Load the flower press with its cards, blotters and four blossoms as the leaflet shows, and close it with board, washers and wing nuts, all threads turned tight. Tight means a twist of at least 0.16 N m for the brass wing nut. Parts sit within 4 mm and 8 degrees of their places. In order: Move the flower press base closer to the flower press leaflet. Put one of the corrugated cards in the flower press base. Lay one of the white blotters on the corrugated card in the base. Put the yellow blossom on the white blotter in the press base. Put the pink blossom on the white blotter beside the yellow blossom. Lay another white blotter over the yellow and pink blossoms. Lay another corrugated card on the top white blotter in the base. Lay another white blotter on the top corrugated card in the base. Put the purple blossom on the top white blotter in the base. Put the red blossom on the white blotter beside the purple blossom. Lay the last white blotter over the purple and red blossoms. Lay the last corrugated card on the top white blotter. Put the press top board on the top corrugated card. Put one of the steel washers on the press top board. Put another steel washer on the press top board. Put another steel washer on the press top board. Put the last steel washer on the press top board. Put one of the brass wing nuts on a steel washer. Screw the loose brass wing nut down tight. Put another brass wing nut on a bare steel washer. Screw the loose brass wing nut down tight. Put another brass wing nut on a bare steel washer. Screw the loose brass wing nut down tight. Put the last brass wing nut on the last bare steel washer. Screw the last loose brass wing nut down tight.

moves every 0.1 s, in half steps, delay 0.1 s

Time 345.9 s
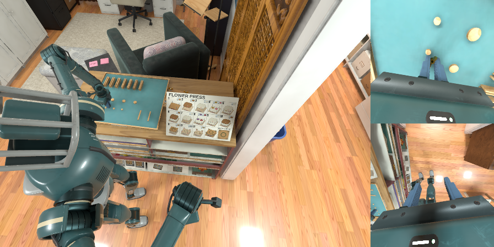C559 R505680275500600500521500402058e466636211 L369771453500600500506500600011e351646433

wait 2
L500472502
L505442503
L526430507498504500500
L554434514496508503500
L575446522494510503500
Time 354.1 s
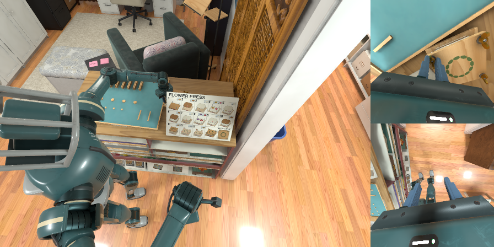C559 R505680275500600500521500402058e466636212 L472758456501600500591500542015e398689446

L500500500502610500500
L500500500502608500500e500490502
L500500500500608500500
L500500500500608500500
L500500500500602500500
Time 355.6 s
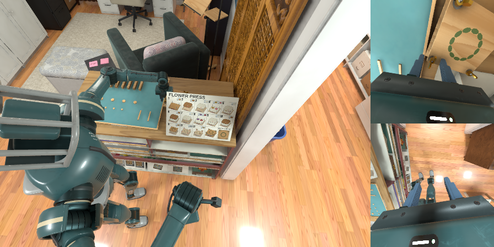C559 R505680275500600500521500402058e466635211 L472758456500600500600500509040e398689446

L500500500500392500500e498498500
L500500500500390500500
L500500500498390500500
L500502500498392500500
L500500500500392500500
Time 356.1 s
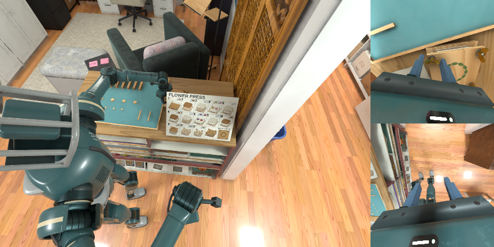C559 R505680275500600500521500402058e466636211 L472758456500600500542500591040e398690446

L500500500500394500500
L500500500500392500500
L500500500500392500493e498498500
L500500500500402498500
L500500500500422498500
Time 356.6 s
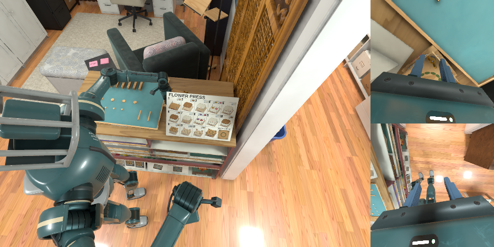C559 R505680275500600500521500402058e466636212 L472758456501600500446500584033e398690445

L500500500498488500493
L500500500500554500500
L500500500500590500493
L500500500500604502500
L500500500502608500495
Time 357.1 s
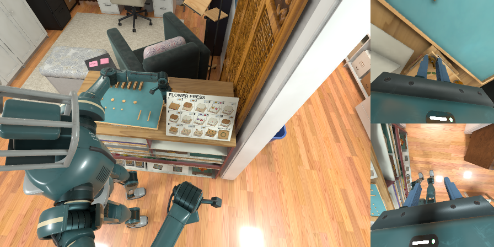C559 R505680275500600500521500402058e466636212 L472758456500600500488500599019e398690445

L500500500502610500500
L500500500500608500500
L500500500500608500500e502492502
L500500500502608500500
L500500500502610500500
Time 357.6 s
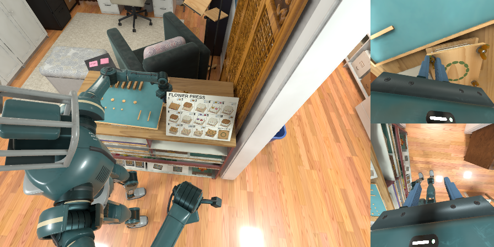C559 R505680275500600500521500402058e466635211 L472758456501600500580499559015e398689446

L500500500500608500500
L500500500500608500500
L500500500502608500500
L500500500502608500500
L500500500500610500500
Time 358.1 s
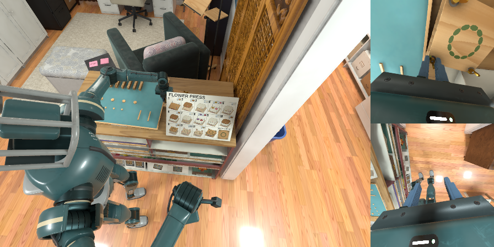C559 R505680275500600500521500402058e466635211 L472758456501600500592499461015e398689446

L500500500500592500525
L500500500500516500500
L500498500500434500500
L500500500500400500500e500496502
L500500500500392500500
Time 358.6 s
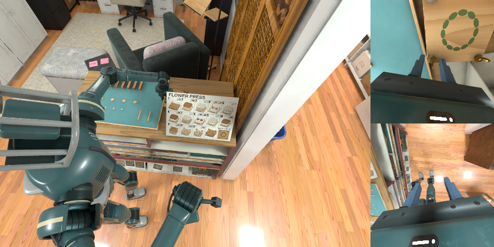C559 R505680275500600500521500402058e466636211 L471758455501600500594499467040e398688446

L500500502500390500500
L500500500500392500500
L500500500498392500500
L500500500498392500500
L500500500500390500500
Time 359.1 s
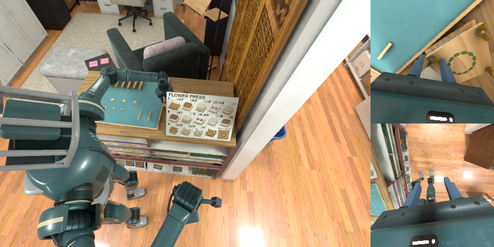C559 R505680275500600500521500402058e466636212 L472758456501600500576500565040e398689446

L500500500500390500500
L500500500500392500500
L500500500500394500500e502498500
L500500500498392500500
L500500500498392498493
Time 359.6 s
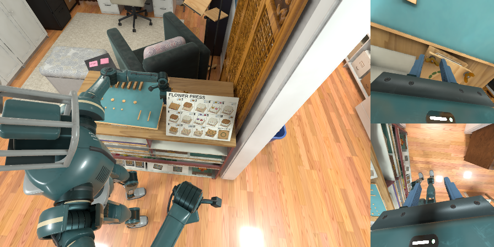C559 R505680275500600500521500402058e466635211 L472758456500600500482500598040e398690445

L500502498500400500500
L500500500500416500493
L500500500500452500493
L500500500500484500493
L500500500500498500493
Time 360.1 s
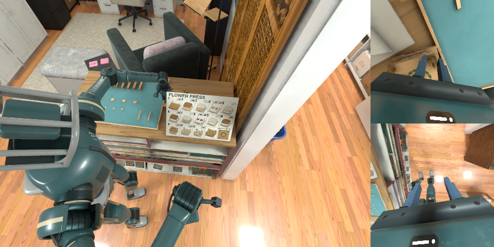C559 R505680275500600500521500402058e466635211 L472758456500600500429500571019e398691445

L500500500500500500493
L500500500500500500496
L500500500500500500497
hold
hold
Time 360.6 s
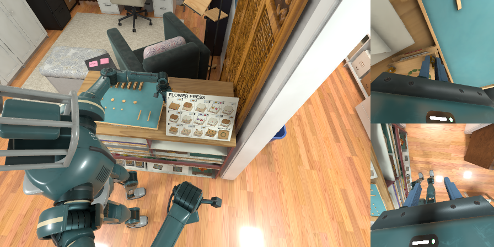C559 R505680275500600500521500402058e466635211 L471758456500600500429500570013e398691445

L500500500500538500500
L500500500500576500500
L500500500500594500500
L500500500500602500500
L500500500500608500500
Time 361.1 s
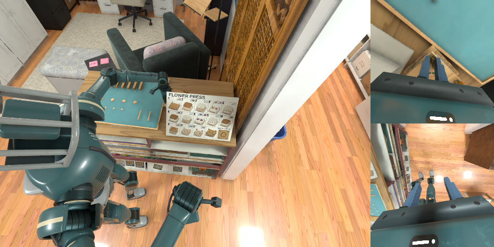C559 R505680275500600500521500402058e466635211 L471758456500600500489500599013e398690445

L500500500500608500500
L500500500502608500500e503490504
L500500500502610500500
L500498500500610500500
L500498500500608500500
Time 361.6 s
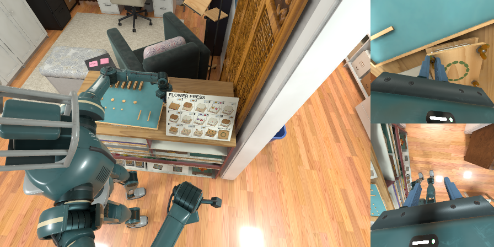C559 R505680275500600500521500402058e466636212 L471758456501600500580500560013e398689446

L500500500502608500500
L500500500502608500500
L500500500500608500500
L500500500500608500500
L500500500500608500500
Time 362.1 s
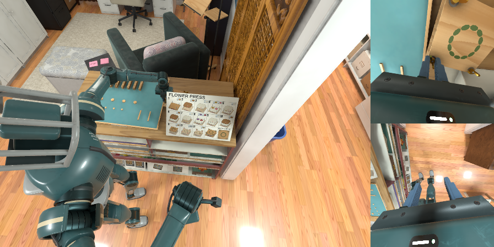C559 R505680275500600500521500402058e466636212 L472758456501600500592499461013e398689446

L500500500502592500527
L500500500502516500500
L500500500500436500500
L500500500498398500500e500498500
L500500500498392500500
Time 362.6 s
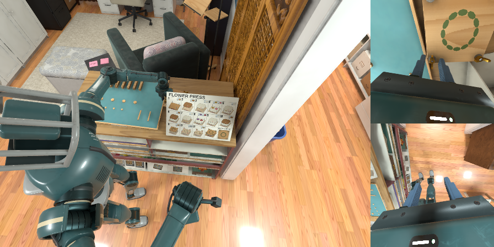C559 R505680275500600500521500402058e466636212 L471758456500600500594500467040e398689446

L500500500500392500500
L500500500500392500500
L500500500500392500500
L500500500500392500500
L500500500500392500500
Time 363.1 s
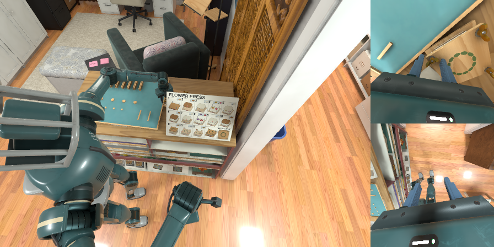C559 R505680275500600500521500402058e466636212 L472758456501600500576499565040e398690446

L500500500498390500500e500498500
L500500500498392500500
L500500500500392500500
L500500498500392500500
L500500500500394500493
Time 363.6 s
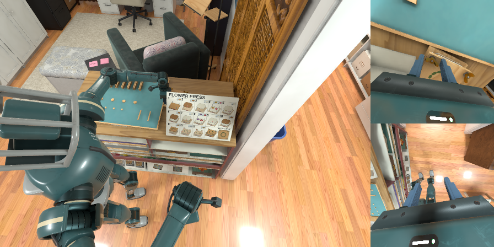C559 R505680275500600500521500402058e466636211 L471758456500600500483500598040e398690446

L500500500500400500500
L500500500500422500493
L500500500500486498500
L500500500500554500493
L500500500500590500500
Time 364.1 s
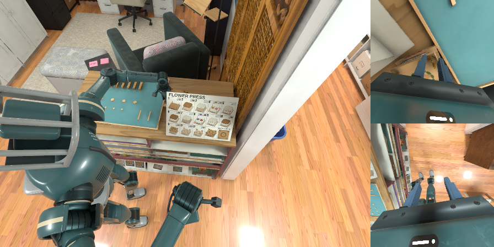C559 R505680275500600500521500402058e466636211 L471758456501600500451500587021e398691445

L500500500500604500493
L500500500500608500500e500492502
L500500500500610500500
L500500500502608500497
L500500500502608500500
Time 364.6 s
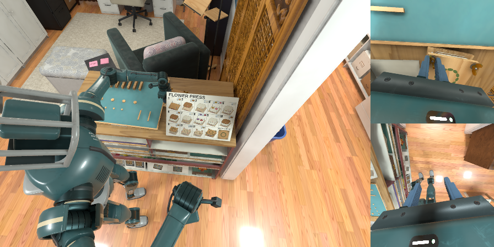C559 R505680275500600500521500402058e466636211 L471758456501600500549500587012e398689446

L500500500500608500500
L500500500500608500500
L500500500502608500500
L500500500502608500500
L500500500500610500503
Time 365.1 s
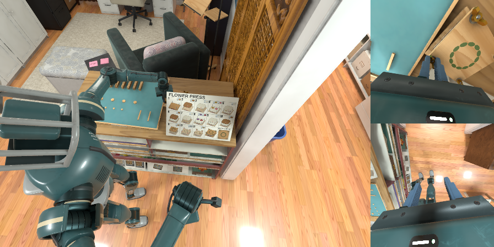C559 R505680275500600500521500402058e466636211 L471758456501600500600499502012e398689446

L500500500500610500500e502492502
L500500500502608500500
L500500500502600500497
L500500500500562500500
L500500500500522500496
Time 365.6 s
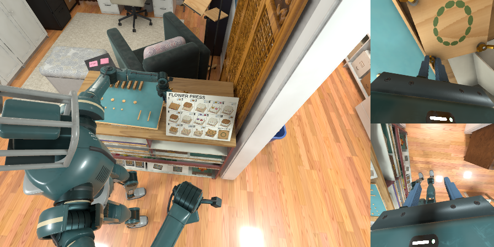C559 R505680275500600500521500402058e466635211 L471758456501600500564500423013e398688446

hold
hold
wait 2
L500498500500454500528
L500498500500408500500
L500500500500392500500
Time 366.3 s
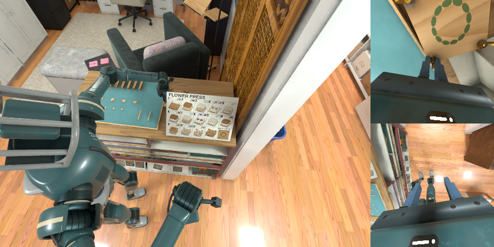C559 R505680275500600500521500402058e466635211 L471758456501600500580500440013e398688446

L500500500498392500500
L500500500498392500500
L500500500500392500500e502496502
L500500500500392500500
L500500500500392500500
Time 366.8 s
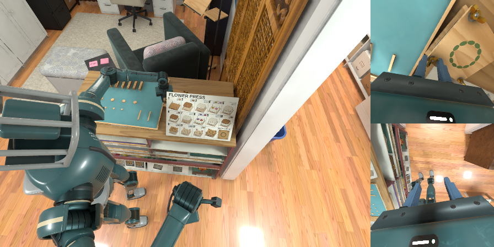C559 R505680275500600500521500402058e466636211 L472758456500600500592500539034e398689446

L500502500500392500500
L500500500500390500500
L500500500498392500500
L500500500498394498500
L500500500500392500500
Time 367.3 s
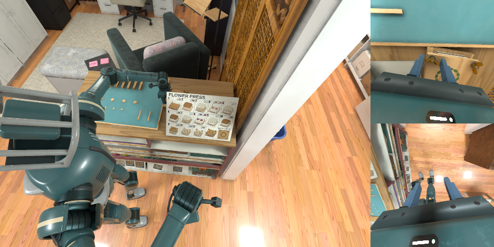C559 R505680275500600500521500402058e466636212 L472758456500600500513500599040e398690446

L500500500500394500493
L500500498500400500500
L500500500500422500500
L502500500500486500493
L500500500500554500500e500492502
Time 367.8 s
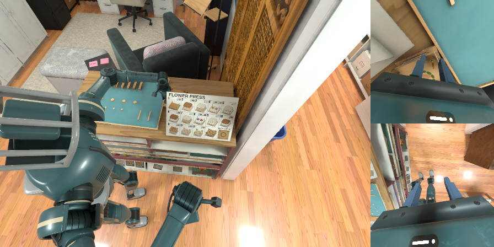C559 R505680275500600500521500402058e466636212 L472758456501600500435500576029e398691445

L500500500500590500493
L500500500500604500500
L500500500500610500495
L500500500500608500500
L500500500500610500497
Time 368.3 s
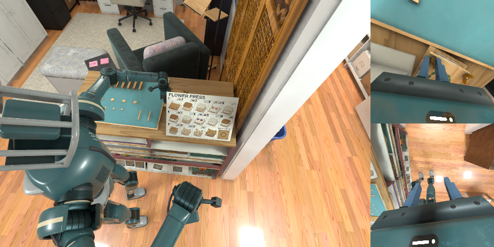C559 R505680275500600500521500402058e466636212 L471758456500600500520500598015e398690446

L500500500502608500500
L500500500502608500500
L500500500500610500500
L500500500500608500500
L500500500502608500500e500492502
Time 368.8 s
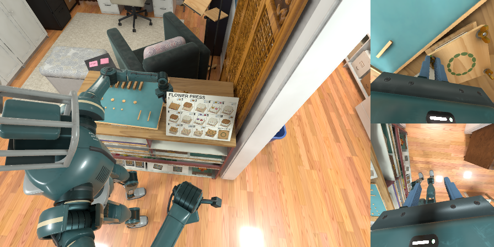C559 R505680275500600500521500402058e466636211 L472758456501600500595500532012e398689446

L500500500502608500503
L500500500500608500500
L500500500500608500500
L500500502500594500524
L500500502500516500500
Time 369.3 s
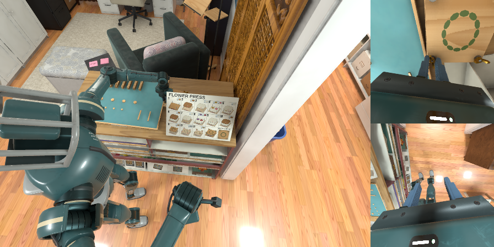C559 R505680275500600500521500402058e466636211 L472758456501600500577499436020e398688446

L500500500500434500500
L500500498500398500500
L500500498500392500500
L500500500500392500500e502494502
L500500500500392500500
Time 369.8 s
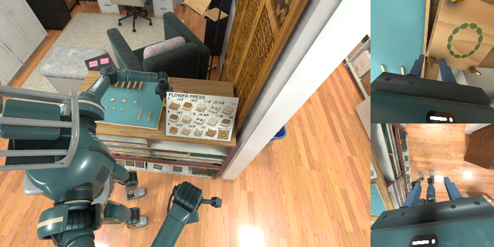C559 R505680275500600500521500402058e466636211 L472758455501600500600499498040e398688446

L500498502500392500500
L500500500498390500500
L500502500498390500500
L500500500500392500500
L500500500500392500500
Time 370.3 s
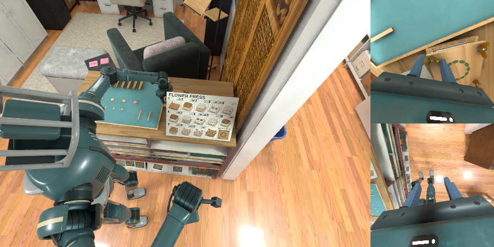C559 R505680275500600500521500402058e466636211 L472758456500600500552500586040e398689446

L500500500500394500500
L500500500500392500500
L500500500500392500493
L500500500500402500500
L500500500498416500493
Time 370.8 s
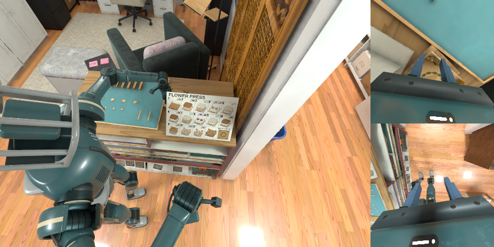C559 R505680275500600500521500402058e466636211 L472758456500600500454500589033e398691445

L500500500500450498500
L500500500500486500493
L500500500500498500500
L500500500500500500493
hold
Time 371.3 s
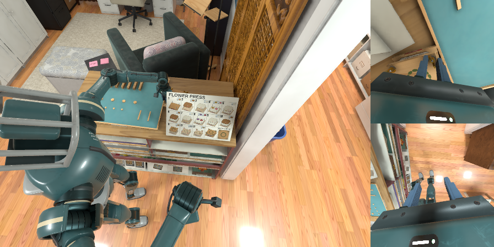C559 R505680275500600500521500402058e466636212 L472758456500600500429500570017e398691445

hold
L500500500500524500500
L500500500500558500500
L500500500500586500500e498490502
L500500500500602500500
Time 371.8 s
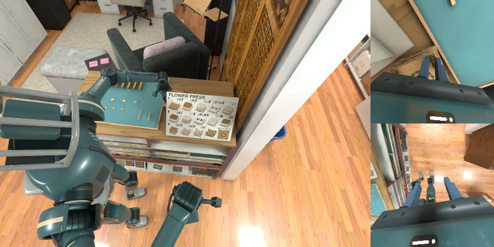C559 R505680275500600500521500402058e466636211 L472758456500600500452500588014e398690445

L500500500500608500500
L500500500500608500500
L500500500502608500500
L500500500502608500500
L500500500500608500500
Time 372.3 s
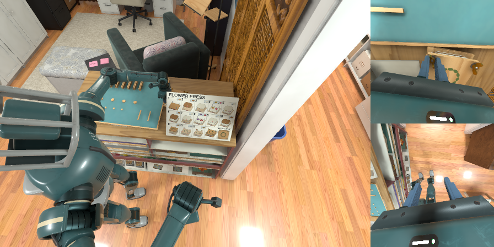C559 R505680275500600500521500402058e466636211 L472758456501600500551500586014e398689446

L500500500500608500500
L500500500502608500500
L500500500502608500500
L500500500500610500500
L500500500500608500500e502492502
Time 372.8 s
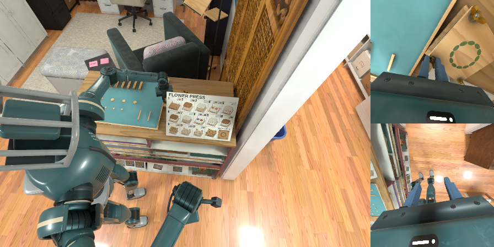C559 R505680275500600500521500402058e466636212 L472758456501600500600499499014e398689446

L500500500500608500500
L500498500500606500525
L500500500502550500500
L500500500502462500500
L500500502500408500500
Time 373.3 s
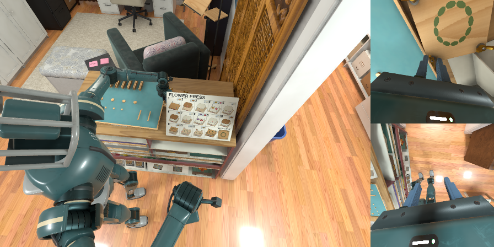C559 R505680275500600500521500402058e466635211 L471758455500600500576500435030e398688446

L500500500498392500500
L500500500498390500500
L500500500500394500500
L500500500500394500500e500496502
L500500498500392500500
